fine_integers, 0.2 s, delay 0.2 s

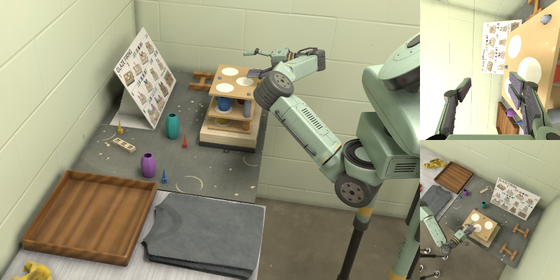R 457 -614 319, 89 -39 -24, -26 1 -97, 74. Base. Camera 758 1012 1158, -8 -80 -59, -100 8 3
45704,-61401,31934,-12221,16777,-14026,7447,0,0,0

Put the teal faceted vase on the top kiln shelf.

57167,-61084,31712,-17386,18230,-11275,7440,0,2,0
